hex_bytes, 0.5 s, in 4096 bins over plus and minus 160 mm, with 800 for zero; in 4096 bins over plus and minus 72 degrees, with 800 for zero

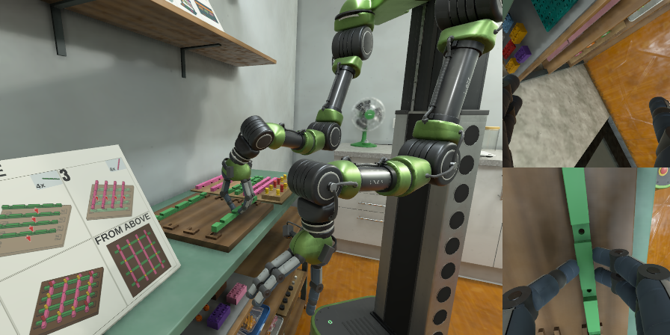R -41 283 756, 3 100 -1, 91 -4 -41, 11, tips 0 -15 145, 12 13 147, -12 14 147. L 65 350 433, -46 86 -24, 76 51 40, 126, tips 0 75 145, 12 -74 147, -12 -74 147. Base. Camera 336, 0 21 98, 100 0 0

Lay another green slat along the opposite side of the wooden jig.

7F37FA85480080181DFFF800800800800800800800800800800800800800800800000800800800800800800800800800800800800
